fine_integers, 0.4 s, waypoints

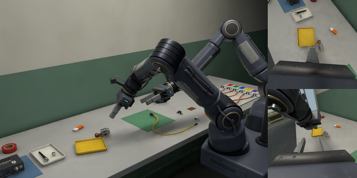R 413 277 979, 22 92 -32, 94 -29 -20, 50. L 472 422 934, 35 44 -83, 83 -56 5, 0. Camera -480 1081 1428, 73 -61 -31, -64 -77 -2
41251,27732,97932,-17299,-10900,-10586,4984,47241,42241,93382,-24639,-13302,-7853,0

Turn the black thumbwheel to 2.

41336,27752,97890,-17305,-10898,-10578,4984,54298,41994,86609,-22851,-15864,-6034,2900
